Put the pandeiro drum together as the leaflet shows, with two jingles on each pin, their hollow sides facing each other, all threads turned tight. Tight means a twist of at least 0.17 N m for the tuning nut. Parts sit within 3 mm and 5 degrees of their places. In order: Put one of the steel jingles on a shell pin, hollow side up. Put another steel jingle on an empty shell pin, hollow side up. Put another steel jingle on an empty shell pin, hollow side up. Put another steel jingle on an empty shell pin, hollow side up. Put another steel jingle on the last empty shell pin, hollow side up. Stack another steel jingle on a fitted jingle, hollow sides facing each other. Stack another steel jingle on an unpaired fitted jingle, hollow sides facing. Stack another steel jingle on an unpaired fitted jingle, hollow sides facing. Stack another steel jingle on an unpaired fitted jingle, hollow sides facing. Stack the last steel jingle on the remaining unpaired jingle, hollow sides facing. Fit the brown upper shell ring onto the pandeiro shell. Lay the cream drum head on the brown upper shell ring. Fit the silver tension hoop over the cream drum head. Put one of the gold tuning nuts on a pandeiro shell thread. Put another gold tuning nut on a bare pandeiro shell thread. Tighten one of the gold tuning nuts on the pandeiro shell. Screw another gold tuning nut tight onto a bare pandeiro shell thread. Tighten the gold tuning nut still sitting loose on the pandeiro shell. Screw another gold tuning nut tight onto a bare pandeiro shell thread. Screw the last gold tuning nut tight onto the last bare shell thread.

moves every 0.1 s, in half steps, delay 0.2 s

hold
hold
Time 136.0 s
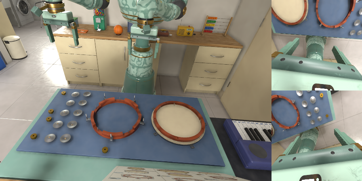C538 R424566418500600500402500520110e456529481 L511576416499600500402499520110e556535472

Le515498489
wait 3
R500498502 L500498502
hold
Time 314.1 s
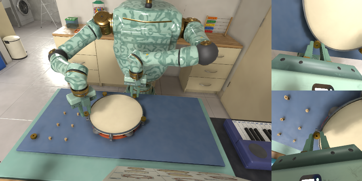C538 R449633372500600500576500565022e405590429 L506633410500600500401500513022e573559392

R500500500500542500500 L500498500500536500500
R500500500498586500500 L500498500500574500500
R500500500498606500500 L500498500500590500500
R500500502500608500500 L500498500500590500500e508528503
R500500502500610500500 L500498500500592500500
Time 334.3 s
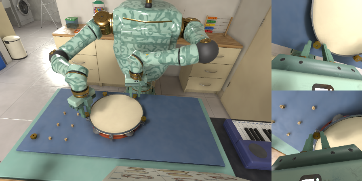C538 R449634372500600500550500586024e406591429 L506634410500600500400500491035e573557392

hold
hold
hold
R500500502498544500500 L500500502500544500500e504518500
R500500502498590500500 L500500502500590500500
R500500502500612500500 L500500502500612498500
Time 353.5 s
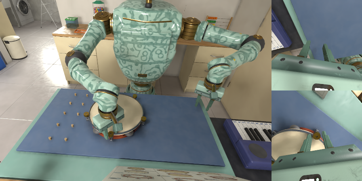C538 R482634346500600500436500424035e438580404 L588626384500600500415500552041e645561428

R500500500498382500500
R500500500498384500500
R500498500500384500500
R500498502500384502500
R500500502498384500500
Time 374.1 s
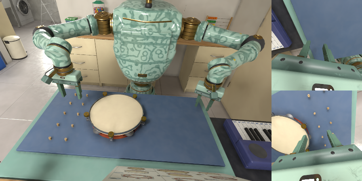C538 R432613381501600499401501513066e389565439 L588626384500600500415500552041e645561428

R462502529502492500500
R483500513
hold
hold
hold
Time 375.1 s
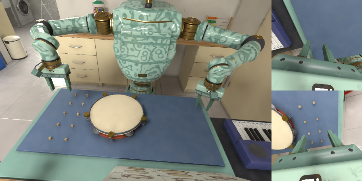C538 R418613391500600500400500504070e383563454 L588626384500600500415500552041e645561428

hold
hold
hold
hold
hold
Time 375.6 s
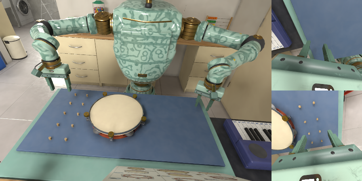C538 R418613391500600500400500504070e383563454 L588626384500600500415500552041e645561428

done
